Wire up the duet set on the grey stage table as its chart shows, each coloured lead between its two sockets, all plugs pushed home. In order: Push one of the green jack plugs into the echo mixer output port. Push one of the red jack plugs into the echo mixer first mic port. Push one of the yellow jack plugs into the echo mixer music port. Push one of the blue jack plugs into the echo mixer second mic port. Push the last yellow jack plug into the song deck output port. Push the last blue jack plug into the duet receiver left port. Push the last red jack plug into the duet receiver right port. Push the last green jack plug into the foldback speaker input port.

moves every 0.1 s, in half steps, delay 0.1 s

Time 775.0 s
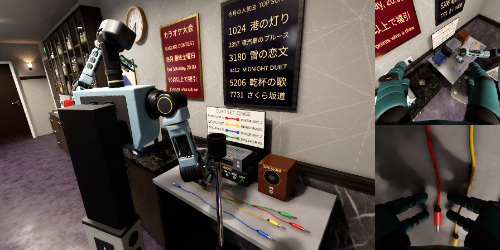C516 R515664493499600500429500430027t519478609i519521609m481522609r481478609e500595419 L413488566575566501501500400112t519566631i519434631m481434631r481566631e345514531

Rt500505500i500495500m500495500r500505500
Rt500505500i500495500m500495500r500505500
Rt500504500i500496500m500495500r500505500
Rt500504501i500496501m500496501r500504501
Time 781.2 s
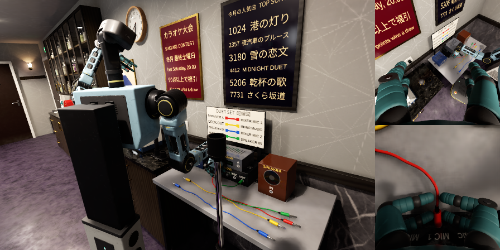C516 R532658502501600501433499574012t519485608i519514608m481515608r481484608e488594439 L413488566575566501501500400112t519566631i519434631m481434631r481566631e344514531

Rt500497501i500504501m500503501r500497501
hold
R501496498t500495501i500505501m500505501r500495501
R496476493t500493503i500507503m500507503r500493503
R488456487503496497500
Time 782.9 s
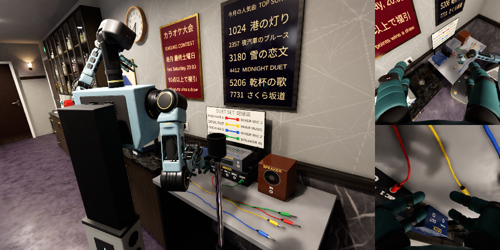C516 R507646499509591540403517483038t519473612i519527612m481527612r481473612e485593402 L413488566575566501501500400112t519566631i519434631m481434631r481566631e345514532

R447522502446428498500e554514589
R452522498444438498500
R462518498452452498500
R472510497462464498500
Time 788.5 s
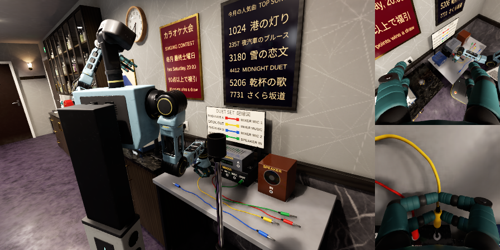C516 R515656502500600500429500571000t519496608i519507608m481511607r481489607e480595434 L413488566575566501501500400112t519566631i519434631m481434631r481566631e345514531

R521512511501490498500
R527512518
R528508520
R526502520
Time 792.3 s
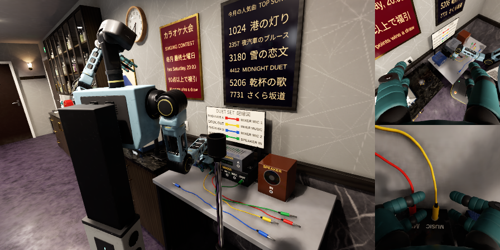C516 R521652508502600509422496562038t519473612i519527612m481527612r481473612e486595437 L413488567575566501501500400112t519566631i519434631m481434631r481566631e345514531

R412466447557432489500
R408472448546422486500
R409480452532414479500e497478371
R412488455517408469500e516476396
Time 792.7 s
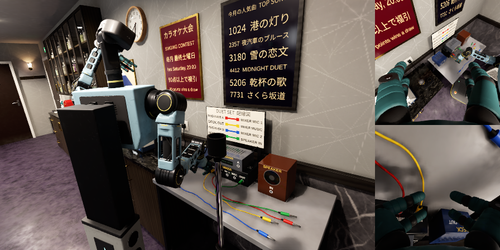C516 R508646501500593536405489528038t519473612i519527612m481527612r481473612e477595414 L413488566575566501501500400112t519566631i519434631m481434631r481566631e345514531

R413496459505406464500e531480420
R413504459494406462500e543484443
R415510458482408470500e547494475
R417518458465414478500
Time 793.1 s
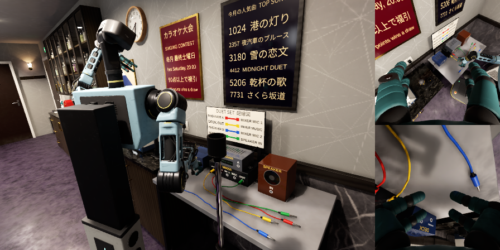C516 R496645496499592539401505486038t519473612i519527612m481527612r481473612e481592400 L413488566575566501501500400112t519566631i519434631m481434631r481566631e345514532

R426522462455424485500
R435524465447436489500
R449520472452448490500
R461514477460462490500
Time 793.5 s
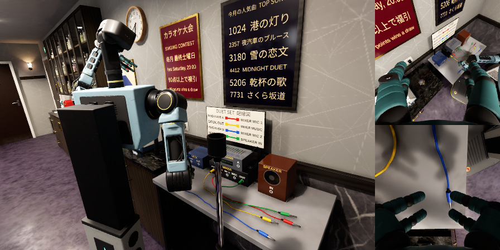C516 R483649489497599516419507442038t519473612i519527612m481527612r481473612e487593403 L413488566575566501501500400112t519566631i519434631m481434631r481566631e345514532

R473508484471474493500
hold
hold
hold
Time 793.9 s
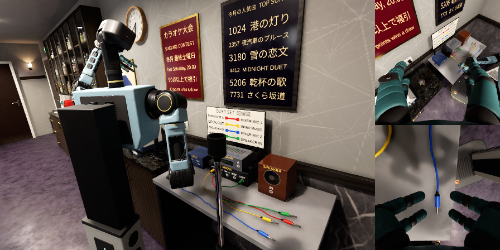C516 R478651487500600501428501430038t519473612i519527612m481527612r481473612e488595410 L413488566575566501501500400112t519566631i519434631m481434631r481566631e345514532

hold
hold
R504526499t500502498i500497498m500497498r500502498
R506552498e497500503
R506570498t500502498i500497498m500497498r500502498e495500505
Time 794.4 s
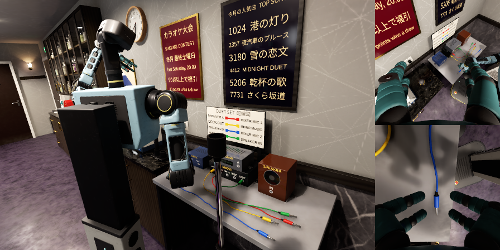C516 R478651487500600500429500430037t519473612i519527612m481527612r481473612e488595411 L413488566575566501501500400112t519566631i519434631m481434631r481566631e345514532

R504568499t500503498i500497498m500497498r500503498
R504554499t500503499i500497499m500497499r500503499
R501538498t500504499i500496499m500496499r500504499
R501522498t500505500i500495500m500495500r500505500
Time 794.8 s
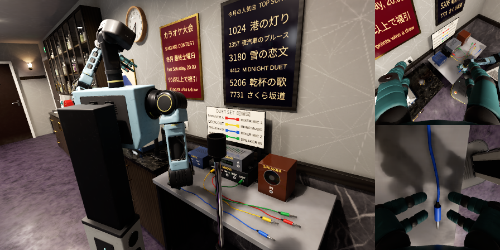C516 R479662487500600499429499430030t519477609i519524609m481523609r481476609e488595412 L413488566575566501501500400112t519566631i519434631m481434631r481566631e345514531

Rt500505500i500495500m500495500r500505500
Rt500505500i500495500m500495500r500505500
Rt500505500i500495500m500495500r500505500
Rt500505500i500495500m500495500r500505500
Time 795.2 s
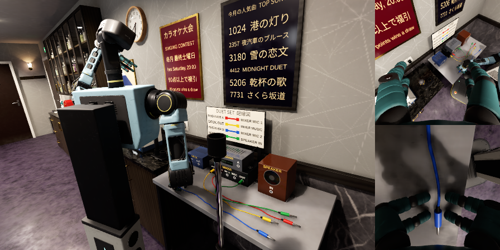C516 R479664487500600500429500430021t519482609i519519609m481519609r481481609e488595412 L413488566575566501501500400112t519566631i519434631m481434631r481566631e345514531

Rt500504501i500496501m500496501r500504501
Rt500504501i500496501m500496501r500504501
Rt500504501i500496501m500498501r500504501
Rt500505500i500495500m500501500r500499500
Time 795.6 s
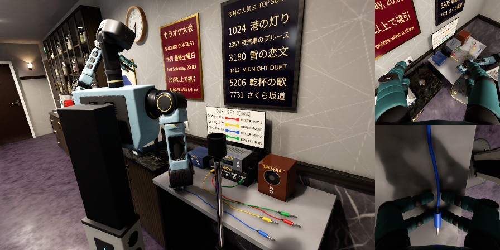C516 R479664487500600500429500430009t519488609i519513609m481513609r481486609e488595412 L413488566575566501501500400112t519566631i519434631m481434631r481566631e345514532

Rt500505500i500495500
Rt500505500i500495500
Rt500505500i500495500
Rt500505500
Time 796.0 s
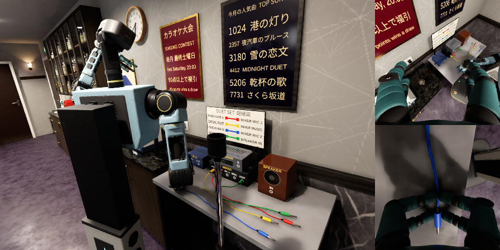C516 R479664487500600500429500430000t519493609i519509609m481514608r481486608e488595412 L413488566575566501501500400112t519566631i519434631m481434631r481566631e345514532

Rt500503498i500495497m500495498r500505498
Rt500509492i500486488m500486490r500514490
Rt500513486i500479479m500479482r500521482
R501482496t500514486i500478478m500480481r500521481
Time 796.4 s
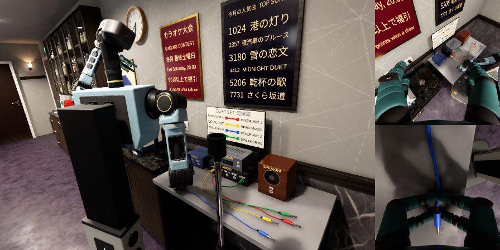C516 R479664487500600500429500430000t519494610i519509609m481513608r481487608e488595412 L413488566575566501501500400112t519566631i519434631m481434631r481566631e345514532

R503456497502502501500r500520482
R523428500513514509500i500480480
R549412506528532520500e505488447
R581406508543552528500e499482426
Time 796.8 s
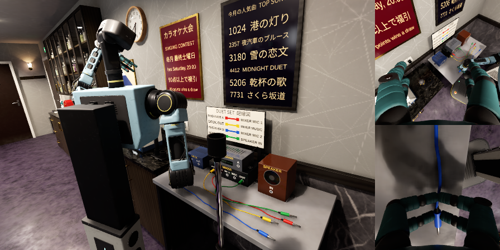C516 R480659487499600501428500431000t519495608i519507608m481511607r481489607e488595411 L413488566575566501501500400112t519566631i519434631m481434631r481566631e345514532

R602408511553568529500e486476417
R615420503550584526500e470474423
R618436494541594522500e451476440
R615458482526602520500e438484467
